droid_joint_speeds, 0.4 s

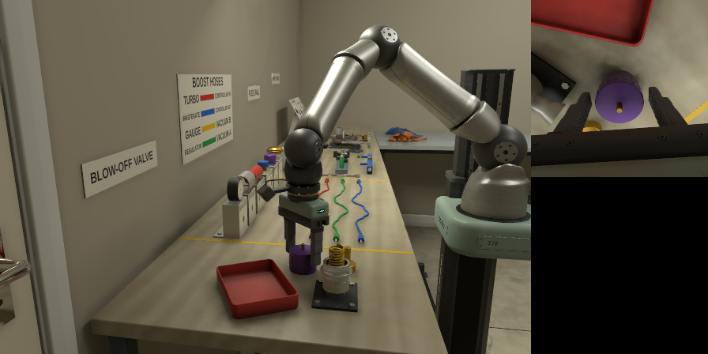R joints 92 47 47 102 -43 51 -160, 315 -444 38, 0 0 -100, -71 -71 0, 74. Torso joints 523. Base. Camera 1145 -349 400, -95 -20 -23, -20 98 -1

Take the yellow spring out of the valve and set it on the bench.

[-0.03, -0.28, 0.23, -0.14, 0.30, 0.37, -0.05, 0.51, -0.001, 0.000, 0.000, 0.000]
